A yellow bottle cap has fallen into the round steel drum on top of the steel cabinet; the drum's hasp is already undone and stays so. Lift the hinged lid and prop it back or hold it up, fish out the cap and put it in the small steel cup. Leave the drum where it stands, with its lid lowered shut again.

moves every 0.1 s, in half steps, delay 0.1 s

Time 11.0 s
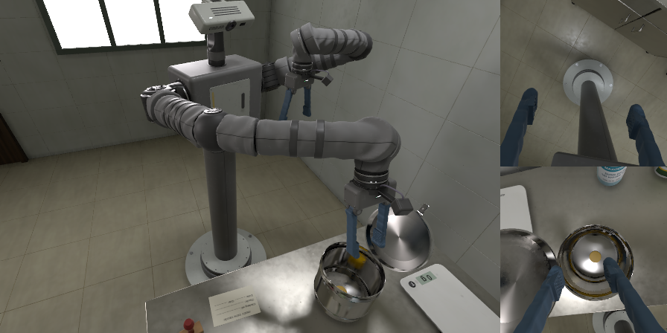C537 R564630339511597479407503464056e479575382 L538605458500600500426500433124e600553512

R486590491511500509500e522554509
R493580496507500507500
R499564499504500504500
R500546500503500503500
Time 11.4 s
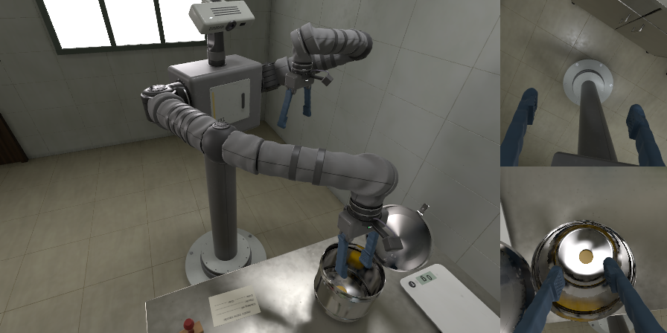C537 R562646338506599485407501464056e482584383 L538605458500600500426500433124e600553512

R500526500501500501500
hold
hold
hold
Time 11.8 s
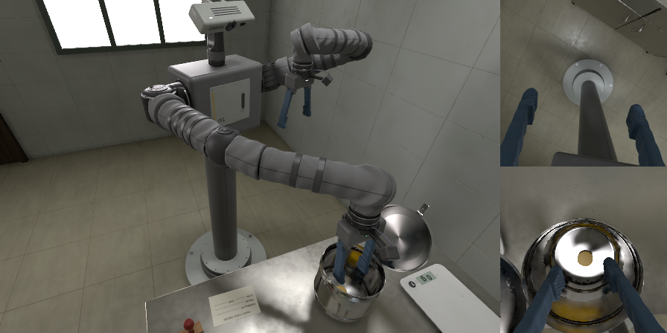C537 R562649338506599486407500464056e483586384 L538605458500600500426500433124e600553512

R500510500
R500524500
R500542500
R501556499
R501566499
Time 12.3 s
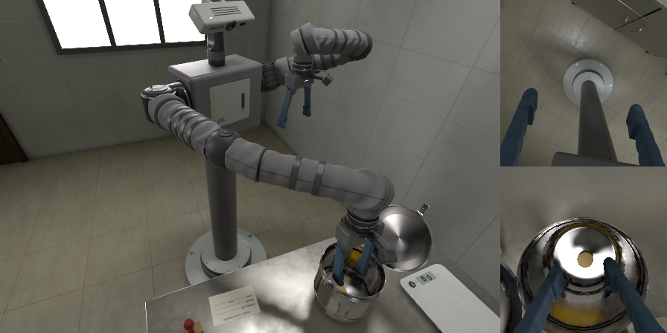C537 R562654338506599486407500464056e483589384 L538605458500600500426500433124e600553512

R501570499
R501568499
R500562500
R500550500
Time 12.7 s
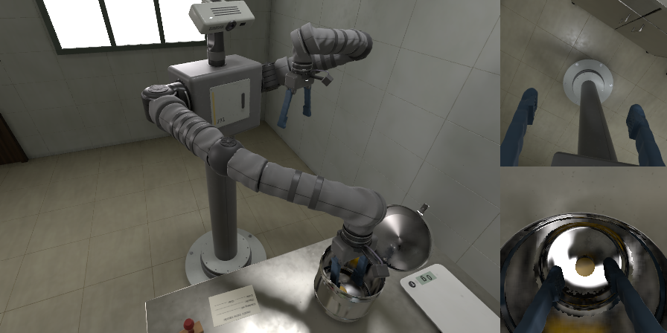C537 R562666338506599486407500463056e485596386 L538605458500600500426500433124e600553512

R500540500
R501526499
R501518501
R500510500
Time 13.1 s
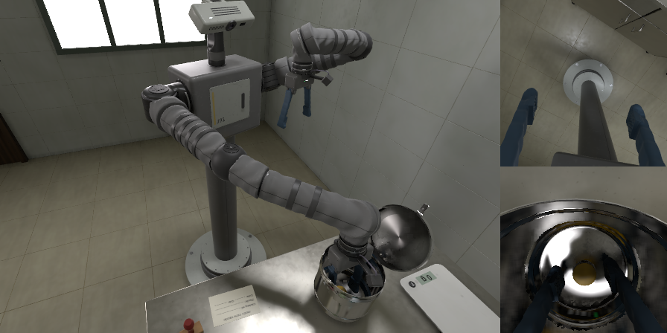C537 R562673338506599486407500464056e486599387 L538605458500600500426500433124e600553512

R500504500
hold
R500500500500500500472
hold
